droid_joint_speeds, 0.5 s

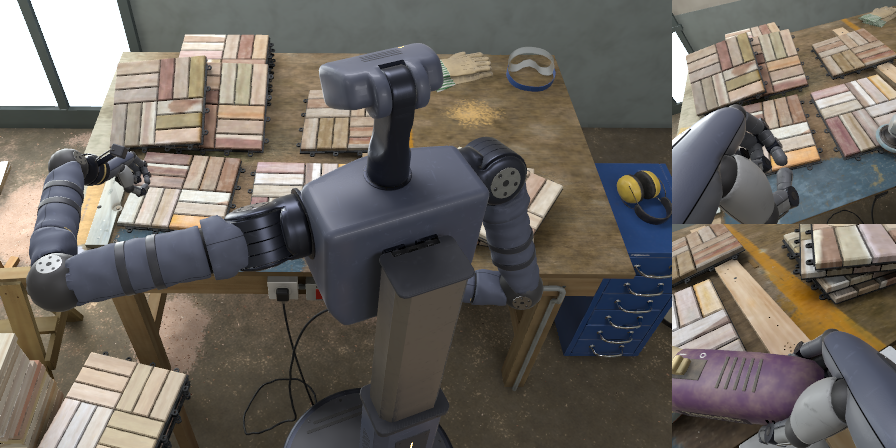R joints -17 19 -60 117 -54 -87 146, 301 -71 72, 59 34 -73, 37 -92 -12, 40, tips 13 10 127, 20 72 125, 3 59 127, -12 58 122, -28 60 109. L joints 50 87 -55 99 123 -53 -13, 471 380 323, -16 -44 -88, -94 34 0, 0, tips 18 -37 106, 19 -56 108, 6 -44 74, -10 -40 66, -21 -39 60. Torso joints 829. Base. Camera -650 366 1380, 62 -24 -75, -36 -93 1

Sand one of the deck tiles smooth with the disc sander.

[0.31, -0.32, -0.02, -0.31, 0.14, 0.10, -0.23, 0.74, 0.002, 0.002, -0.001, 0.000, 0.003, 0.000, 0.000, 0.000, 0.000, 0.000, 0.000, 0.000, 0.000, 0.000, 0.000, 0.00, 0.00, 0.00, 0.00, 0.00, 0.00, 0.00, 1.00, 0.000, 0.000, 0.000, 0.000, 0.000, 0.000, 0.000, 0.000, 0.000, 0.000, 0.000, 0.000, 0.000, 0.000, 0.000, 0.000, 0.000, 0.000, 0.000]
